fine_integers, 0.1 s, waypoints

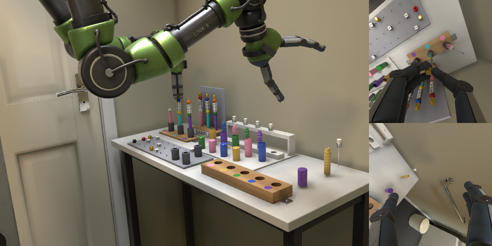R 578 -348 300, 78 -24 -58, 47 -39 79, 126, tips 0 -75 146, 12 74 147, -12 74 147. L 655 294 169, -1 -1 -100, 57 82 -1, 1, tips 0 10 145, 12 -10 146, -12 -6 146. Base. Camera -174 -952 416, 55 80 -24, 81 -58 -7
57823,-34840,29975,20129,11491,8281,12610,0,-7486,14559,1152,7368,14672,-1151,7368,14672,65461,29351,16907,-9421,-29897,173,88,0,999,14463,1151,-951,14630,-1152,-648,14570,0,0,0

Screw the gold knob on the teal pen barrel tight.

57819,-34901,29958,20130,11489,8282,12610,0,-7483,14560,1152,7360,14675,-1151,7360,14675,65461,29351,16907,-17324,-26199,11,0,0,337,14210,1151,-291,14344,-1152,-286,14434,-4,-33,-4
